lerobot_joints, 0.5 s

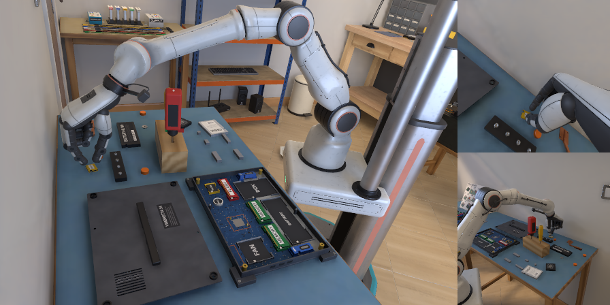R joints -22 36 76 6 39 -35, 747 331 838, 0 0 -100, 81 59 0, 0, tips 21 51 177, 22 82 178, 9 62 105, -14 57 94, -30 56 85. Torso joints 356. Base. Camera 361 1015 1345, 3 -85 -52, -99 -11 13
{"j1.pos": -21.6, "j2.pos": 35.5, "j3.pos": 75.7, "j4.pos": 6.0, "j5.pos": 38.8, "j6.pos": -34.8, "grip.pos": 0, "thumb_x.pos": 21.1, "thumb_y.pos": 50.7, "thumb_z.pos": 176.7, "index_x.pos": 22.5, "index_y.pos": 82.1, "index_z.pos": 177.9, "middle_x.pos": 9.0, "middle_y.pos": 61.7, "middle_z.pos": 105.4, "ring_x.pos": -14.4, "ring_y.pos": 57.1, "ring_z.pos": 93.7, "little_x.pos": -30.2, "little_y.pos": 55.6, "little_z.pos": 84.9, "t1.pos": 355.7, "forward.pos": 0.0, "left.pos": 0.0, "turn_left.pos": 0.0}

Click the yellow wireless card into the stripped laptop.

{"j1.pos": -21.5, "j2.pos": 37.0, "j3.pos": 76.4, "j4.pos": 8.1, "j5.pos": 36.8, "j6.pos": -36.2, "grip.pos": 0, "thumb_x.pos": 20.9, "thumb_y.pos": 51.2, "thumb_z.pos": 176.3, "index_x.pos": 23.1, "index_y.pos": 82.3, "index_z.pos": 177.7, "middle_x.pos": 8.9, "middle_y.pos": 61.5, "middle_z.pos": 105.8, "ring_x.pos": -14.6, "ring_y.pos": 57.0, "ring_z.pos": 93.7, "little_x.pos": -29.9, "little_y.pos": 55.6, "little_z.pos": 85.4, "t1.pos": 355.7, "forward.pos": -0.1, "left.pos": 0.0, "turn_left.pos": 0.0}
